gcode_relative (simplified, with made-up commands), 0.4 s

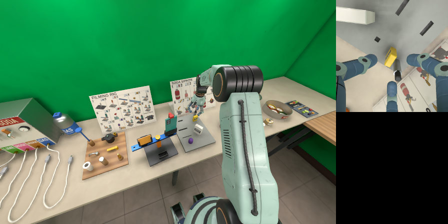R 539 -202 926, -1 0 -100, 99 13 -1, 53, tips 0 -35 146, 30 17 147, -30 18 147. Base. Head -19 46. Camera 49 184 1520, 66 -23 -72, -32 -95 0

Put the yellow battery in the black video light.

G91 G1 X-7.1 Y-17.9 Z-29.7 A0.3 B-0.1 C0.1 S53.8
